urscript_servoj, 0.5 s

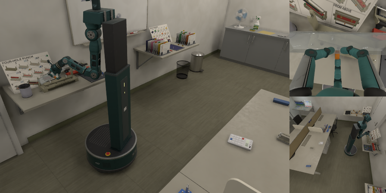R joints -15 -2 122 12 -62 125, 503 81 127, 56 -20 -80, -51 -85 -15, 27, tips 0 -19 150, 15 9 150, -26 15 153. Torso joints 675. Base. Camera -908 1329 950, 32 -79 -52, -92 -39 2
servoj([-0.2590, -0.0420, 2.1361, 0.2050, -1.0867, 2.1867])
rq_move(208)
set_thumb([0.000, -0.019, 0.150])
set_index([0.015, 0.009, 0.150])
set_middle([-0.026, 0.015, 0.153])
set_torso([0.675])
set_base([0.000, 0.000, 0.0000])

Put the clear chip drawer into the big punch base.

servoj([-0.1217, -0.0338, 2.1448, 0.3479, -1.3106, 2.3995])
rq_move(234)
set_thumb([0.000, -0.015, 0.149])
set_index([0.008, 0.005, 0.146])
set_middle([-0.009, 0.006, 0.146])
set_base([0.000, 0.000, -0.0002])
